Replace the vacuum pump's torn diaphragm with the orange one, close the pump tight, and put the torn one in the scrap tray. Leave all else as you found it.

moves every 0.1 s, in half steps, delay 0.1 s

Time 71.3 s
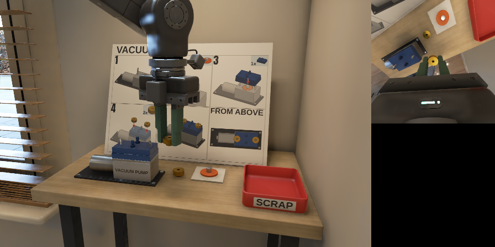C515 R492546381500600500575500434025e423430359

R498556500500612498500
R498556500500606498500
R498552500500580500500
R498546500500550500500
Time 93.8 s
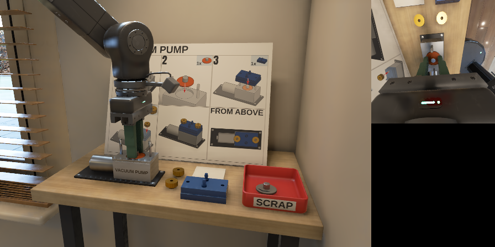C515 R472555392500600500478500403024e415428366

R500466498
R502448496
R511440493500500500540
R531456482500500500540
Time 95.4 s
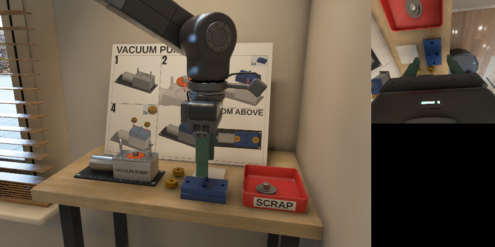C515 R509554373500600500478500403070e436440357

hold
hold
R498516502
R498534502
R498544502
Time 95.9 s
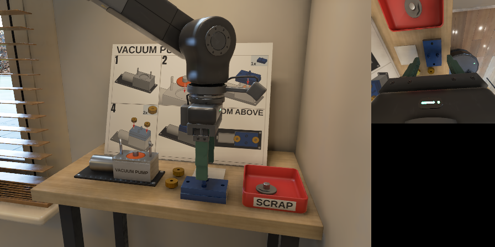C515 R509558373500600500478500403070e438441358

R496544499
R498538500
R498528500
R498514500
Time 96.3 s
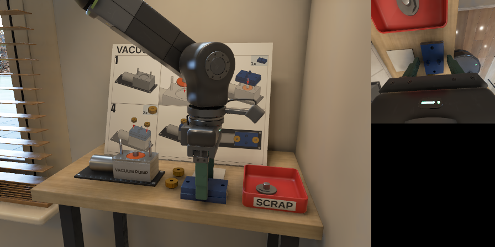C515 R509566373500600500478500403070e441446360

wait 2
R498498500500500500460
R498498500500500500460
R498498500500500500460
hold
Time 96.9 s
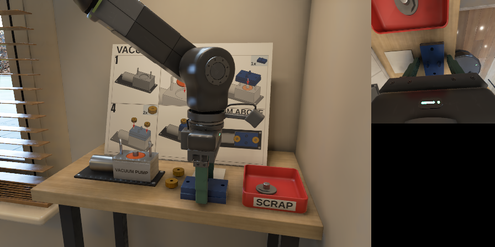C515 R509567373500600500478500403068e441446360

R498498500500500500460
R498498500500500500490
R498498500500500500490
R498498500500500500490
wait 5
R498482500
R498458500
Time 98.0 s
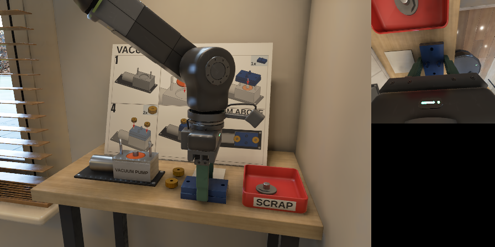C515 R509566373499600500478500403053e441445360

R496424499
R494402501
R481402510
R461418521
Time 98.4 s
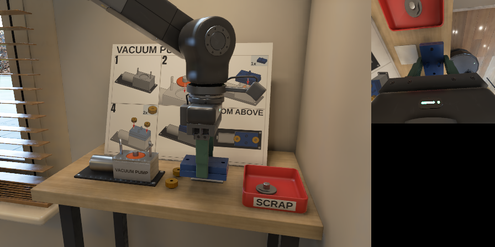C515 R508549373500600500478500403053e433436357

R433444536
R411470547
R396488553
R392496557500500500500
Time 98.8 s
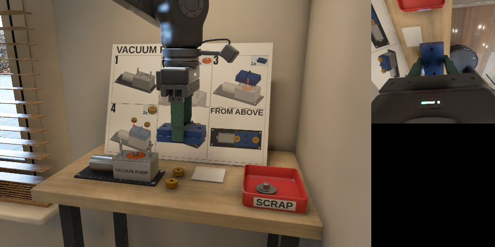C515 R495540380500600500478500403053e422429357

R405500550
R424502539
R455512522
R481520510
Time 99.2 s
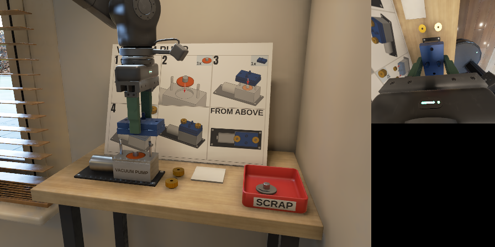C515 R474540392500600500478500403053e409423361

R494516501
R498504500
hold
hold
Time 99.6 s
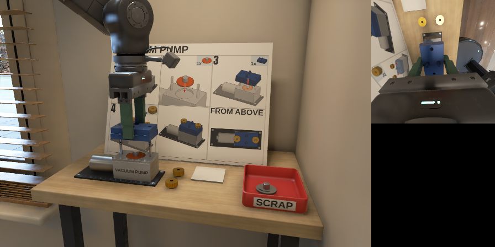C515 R472543392500600500478500403053e410423361

R498504498
R498512498
R498518498
R498522498
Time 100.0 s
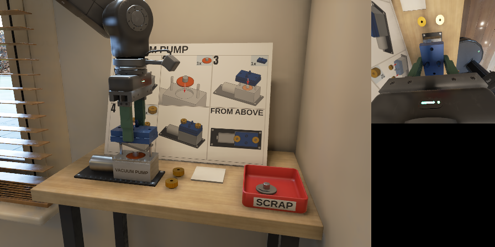C515 R472546392500600500478500403053e411424362

R498530500
R498536500
R498530500
R498518498
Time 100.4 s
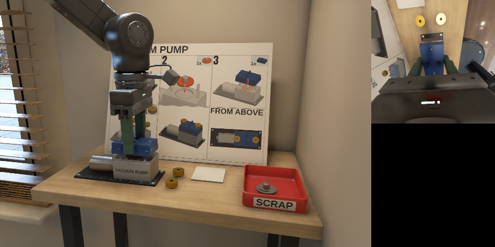C515 R472553392500600500478500403053e414427365

R498506498
hold
R498500500
hold
R500500500500500500511
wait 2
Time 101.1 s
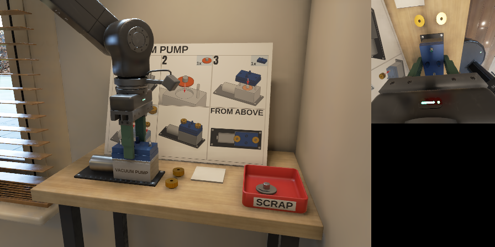C515 R472554392500600500478500403053e415428366

hold
hold
hold
R498496498
R498482498
